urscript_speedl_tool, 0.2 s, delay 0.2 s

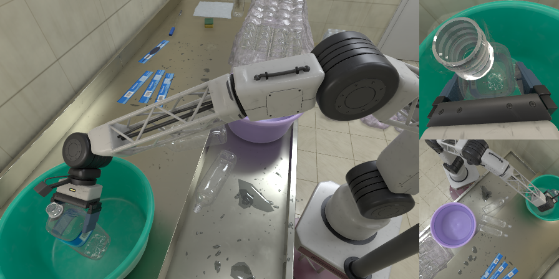R -368 616 250, -23 61 -75, -96 0 29, 94. Camera 814, -1 76 65, 100 1 0

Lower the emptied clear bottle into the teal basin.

speedl(in_tool([0.015, 0.004, -0.025, 0.00, 0.00, 0.00]), a=5)
rq_move(0)
